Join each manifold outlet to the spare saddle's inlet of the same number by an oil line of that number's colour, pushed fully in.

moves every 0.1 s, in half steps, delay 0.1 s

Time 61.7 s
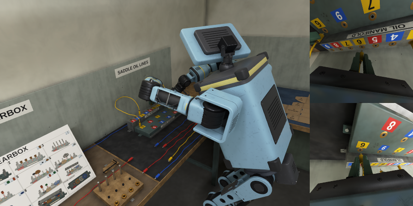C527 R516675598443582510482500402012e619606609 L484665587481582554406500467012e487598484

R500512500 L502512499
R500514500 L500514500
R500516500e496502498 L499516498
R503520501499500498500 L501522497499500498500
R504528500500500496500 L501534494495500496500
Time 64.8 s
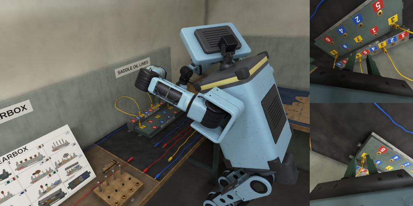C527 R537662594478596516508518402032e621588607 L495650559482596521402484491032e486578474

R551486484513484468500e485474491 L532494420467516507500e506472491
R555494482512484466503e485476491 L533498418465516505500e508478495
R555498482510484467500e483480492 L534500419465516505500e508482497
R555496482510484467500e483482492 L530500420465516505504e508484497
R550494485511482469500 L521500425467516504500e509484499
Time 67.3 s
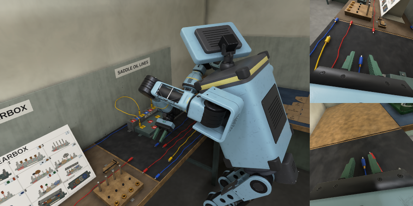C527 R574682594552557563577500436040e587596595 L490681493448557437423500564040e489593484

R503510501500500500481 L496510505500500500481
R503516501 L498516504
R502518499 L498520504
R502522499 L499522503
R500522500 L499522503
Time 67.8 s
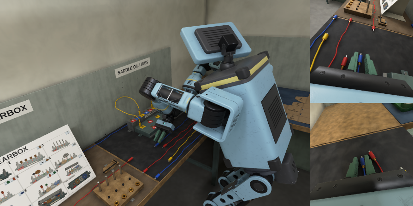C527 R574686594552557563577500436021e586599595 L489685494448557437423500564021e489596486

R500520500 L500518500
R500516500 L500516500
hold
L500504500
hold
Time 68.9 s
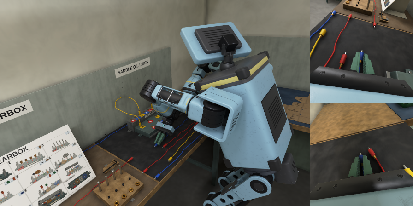C527 R574689594552557563577500437012e585601595 L489688494447557437423500564012e489599486

R493474493497500502500 L505474508503500498500
R489464486493500507500 L511464514507500493500e496460490
R487460483488500510500e519460507 L513460517512500490500
R487464480484500512500 L516464518516500488500
R484470482486500511500 L513470520514500489500
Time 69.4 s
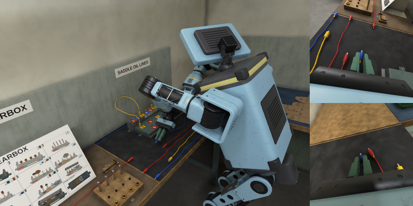C527 R572682592550563560577500436012e588596597 L492681497450563440423500564012e489592484

R491488486490500506500 L512490511508500490500
R492490495494500506500 L505490508507500496500
hold
hold
R500500500
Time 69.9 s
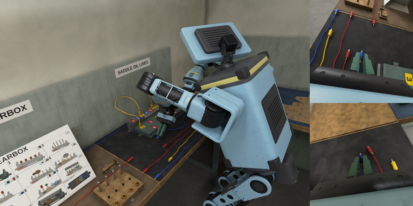C527 R570678589545571555577500436012e592591598 L494677500454571446423500564012e487587481

hold
R500498500500502500500 L501498502501498497500
R501496497499506503500 L504496502502498496500
R500490493502510506500 L509490504506496494500
R501482490503518512500 L516484506509492492500
R501474487502524518500 L521478510514488489500
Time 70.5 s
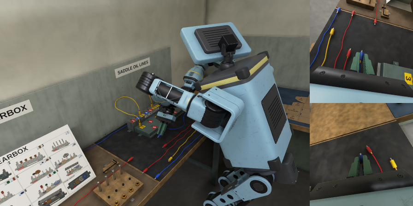C527 R570676588545572553573503432012e593590598 L495675500458574447422500562012e486586479

R500472486501528521500 L523474514517486487500
R499470484503530519500 L526472514519486485500
R498470482503532519500 L526472514518486484500
R498468482502532522500 L524470516518486484500
R499468484502532522500e527476504 L527470516518486484500
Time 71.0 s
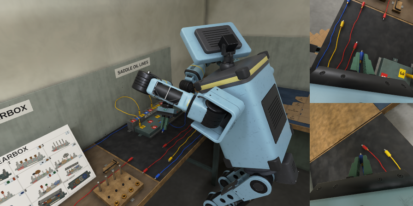C527 R569667583543580541547518414012e600585601 L502667504477587457414502551012e482581470

R501470483503532519500e525476503 L529470515516486485500
R499470484503532519500e525478503 L527470516519486485500e490488469
R499468484501532521500 L526470514518486484500
R495462484503532524500 L525462520519486485500
R501476483503532519500 L526476514516486485500
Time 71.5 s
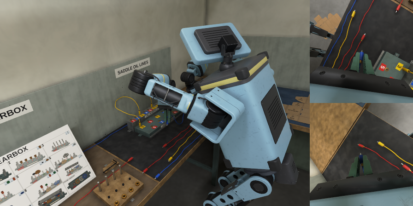C527 R569659579538587532519526405012e606580601 L509659508493595470409506542012e480578462

R498468485504530521500 L525470517518486484500
R498468485502530522500 L527470516518486484500
R498468485502532522500 L527468516518486484500
R498468485501532521500 L525468517519486485500
R498468485503530519500 L525468517518486484500
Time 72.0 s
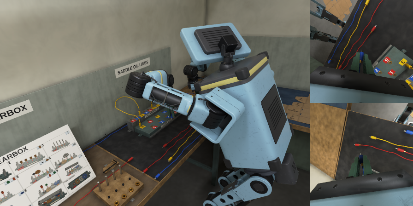C527 R569651575528593524485530406012e614576602 L516651513510599486406514531012e477577454

R498468485503532519500e526478496 L525468517518486484500e493494471
R496468486502532522500e526476496 L525466517518486484500
R492470488502532522500e524480497 L523466521519486485500
R484472494502530522500e518486495 L518470529519486485500
R467476507504530521500 L505476544519488488500
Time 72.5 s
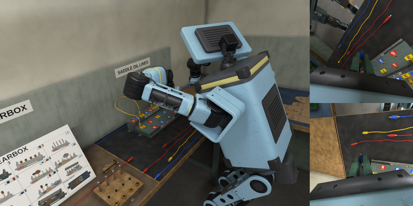C527 R566642571514597520450525417012e621570601 L523642519526596508405523522012e475576446

R441476523506528525500 L490474566520488490500
R420484539506524525500 L477480583521490492500
R407494552507520522500e468502494 L466490595518492495500
R403500559507516519500e458504494 L456496599516494499500e507514545
R401502560506512517500e452508492 L455498597514494500500e511514550
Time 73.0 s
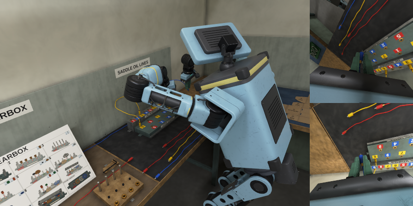C527 R546639582500597524429517432012e615570600 L516637541530592526405526518012e475581453

R401500560506512517500e451512491 L455498597515494502500e512516552
R403504559506512517500e449516490 L454502596515494502500e513522554
R404506558509510518500e448518488 L456502594515496502500e515524554
R407512559509510518500e448520488 L459512592517496504500e518526555
R423530554509508518500 L468536580516496506500
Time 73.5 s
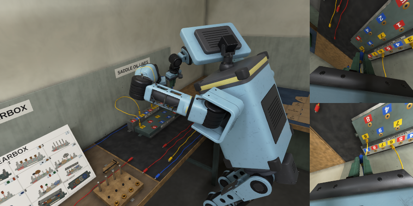C527 R520640598488594531420509441012e601574597 L505638566528588539404523517012e479587468

R441540545512504519500 L479550563515498509500
R462554534512502516500 L490570544512498511500
R476552525511500514500 L499570532513498513500
R483552518510500512500 L501572523510500512500e505522516
R487554517510500512500e489520502 L503572519509500511500
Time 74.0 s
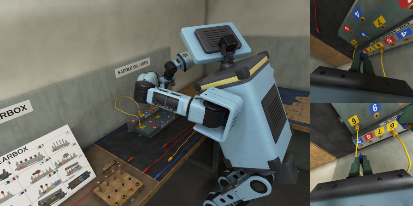C527 R510653607476588540418503443012e596582598 L502655578519585549402511518012e481595475

R487554517509500511500 L501570521509500511500
R486548519509500511500 L501566521510500512500
R491548515508500509500 L501564516508500509500
R491530513507500507500 L501540513507500507500
R496516505 L502522506
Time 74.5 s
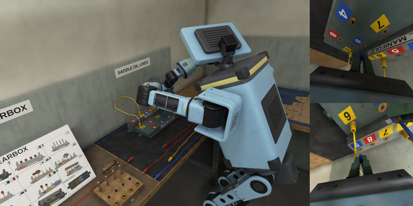C527 R506665611468582547417500444012e594588598 L502671583511582556402501519012e484602480

R498506501501500502500
hold
hold
R501508502 L499508498503500501500
R500516504 L497516499
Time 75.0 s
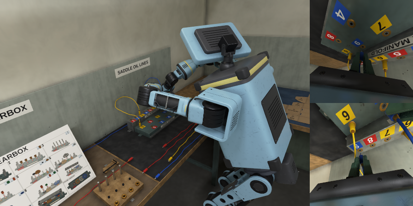C527 R506666611468582547417500444012e594589598 L502672583511582557402500518012e484603480

R499518503 L497520499
R500514500 L498514501
R500512500 L500512500
R501514502 L502514499
R503522501499500498500 L500524496498500501500
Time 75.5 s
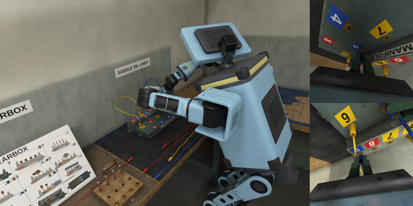C527 R506670612467582547417500444012e593592599 L502676583511581558402500519012e484605480

R506532498495500496500 L500534493494500502500
R508538497494500494500e494512499 L500542493491500501500e508512512
R508540497494500494500 L501548490488500500500
R508542497 L501540490
hold
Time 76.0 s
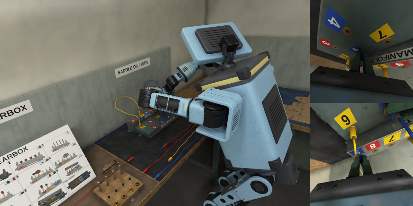C527 R506671611466581548418499443012e592593598 L502678583510580558402499518012e484606481

hold
R504522500494500494500 L501520494493500500500
R503504501498500497500 L499504498497500499500
R502500499 L500500500
R502500499499502498517 L500500500497500499517
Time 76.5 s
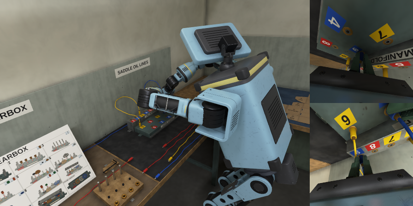C527 R506671611467581548418500443012e593592599 L502678583511580558402500518012e484606480

hold
R502500499499500498500
hold
L499500498
R505496492 L498496489
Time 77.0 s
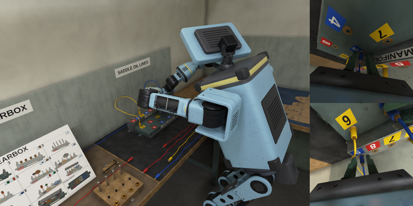C527 R507671611468582547417500444029e593592599 L502678583511581558402500518029e484606480

R512490481 L496490479498500501500
R521476470501494494500e509472499 L494476464495502503500
R527466461501488487500e511460495 L492462450489504505500e483452470
R527458461500482478500 L489450445480506510500
R525456468502478473500 L490442447471510514500
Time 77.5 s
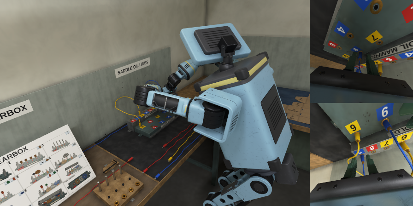C527 R512664603471584546423507437029e595585598 L500670573508586551402497521029e480596474

R522456474503474472500 L493446445466510514500
R522458474502474470500 L500454441467510516503
R528462473502476470500 L509466435467510516500e512446497
R533470474503476472500 L516478428467510516503e515450498
R541480479503474472500e508474495 L522488422467510516500e515456498
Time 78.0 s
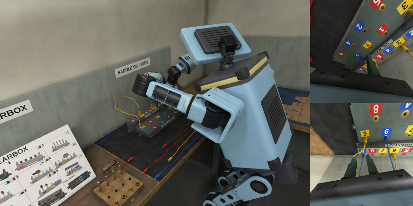C527 R519653596484589543444528422029e596575595 L501659556498597523405491531034e483582472

R548492479502474470504 L524498418466510514503e514464500
R558504480501476468500 L525506413465510515500e513474501
R555484482504476473500 L523484421470510517500e519460500
R558496480503476472500 L521498418467510516500e518470505
R559500481502476470503 L516506417466510514503e517480508
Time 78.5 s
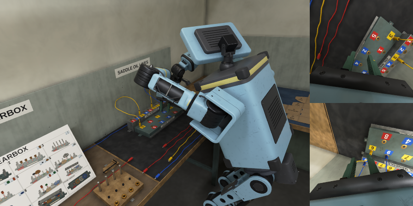C527 R534651591498590543473541413033e600571595 L507658534484599495410488543037e487573472

R555494482502476470500 L509506421466508514500
R558500482502476470500 L502516421466508514500
R555494482503474472500 L496518422467510516500
R558498482503474472504 L490526421467510516500
R556500483503476472500 L486530421469510515500e510504520
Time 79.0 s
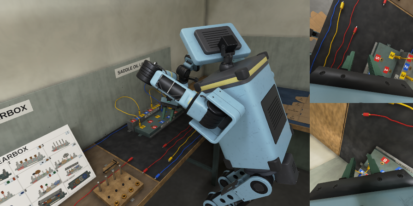C527 R549650586511588547506546412040e604568595 L507662513469590468416490553040e490571475

R554504487502476470500 L483530425469510515500
R551512494502476470500 L483530425467510516500
R549524499502476470500 L484534427467510516500e490546518
R545526504503476472500 L486534440471508514500e492552521
R543530508503474472500 L488540455473508513500e504550533
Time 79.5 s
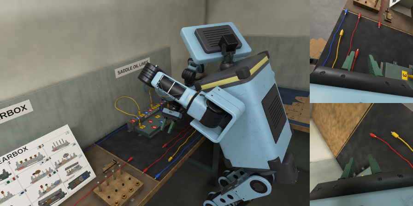C527 R563654585523582553538543418040e603568595 L503671494454572448422495563040e490579480

R541534512503474472500 L492540472475508513500
R542540514502476470500e494540516 L498542485479506511500
R540538515503476472500e497550521 L498532494484504508500
R540536515503476472500e495540515 L498522497490502504500
R539534513503474472500 L498508501497502502500
